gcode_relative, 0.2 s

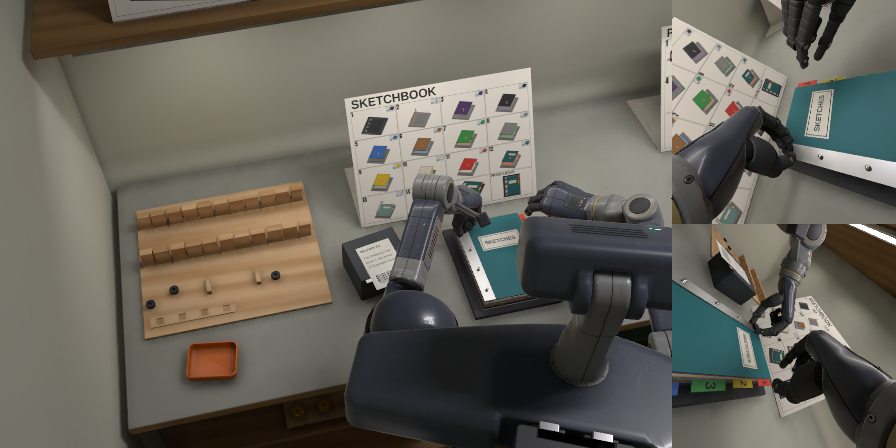R 659 26 97, 38 41 -83, 4 89 46, 9, tips 15 30 124, 15 64 126, 6 44 74, -10 40 66, -21 39 60. L 626 177 60, -1 1 -100, -90 44 1, 12, tips 17 -33 124, 24 -60 125, 7 -60 125, -10 -41 57, -21 -41 52. Base. Camera -494 141 1422, 61 18 -77, 23 -97 -4

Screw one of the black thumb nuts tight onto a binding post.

T1 G91 G1 X0.0 Y0.4 Z-0.1
T2 G91 G1 X0.9 Y0.8 Z-0.2 A-0.1 B0.0 C-22.9 S0.0
